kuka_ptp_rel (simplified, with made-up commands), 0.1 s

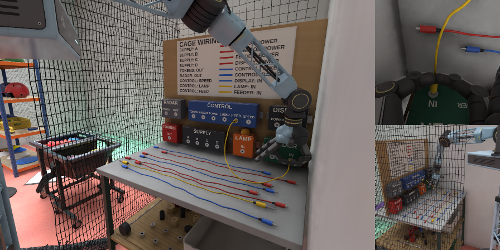R joints -20 88 -35 58 -118 -43 24, 915 75 49, 12 10 -99, -60 80 1, 0, tips 0 -17 159, 30 120 161, 0 4 161, -30 126 155. Torso joints 793. Base. Camera 228 -478 390, 38 90 -22, 92 -39 0

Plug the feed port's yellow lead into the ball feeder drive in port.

PTP_REL {A1 0.05, A2 0.03, A3 -0.03, A4 -0.09, A5 -0.02, A6 -0.05, A7 0.02}
